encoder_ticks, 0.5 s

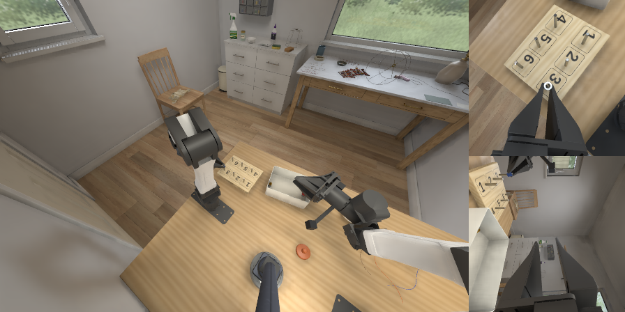R joints 42 7 150 -70 54 81, 259 60 172, 21 98 6, -20 -1 98, 28. L joints -73 -9 142 64 55 39, 206 366 64, 48 -41 -78, -82 -52 -24, 11. Camera -100 49 642, 51 41 -76, 63 -78 0
2523,2122,3755,1246,2660,2970,28,1216,1948,3667,2780,2671,2491,11

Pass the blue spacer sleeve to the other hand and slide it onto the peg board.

2523,2122,3755,1246,2660,2970,28,1239,1957,3663,2772,2657,2516,1
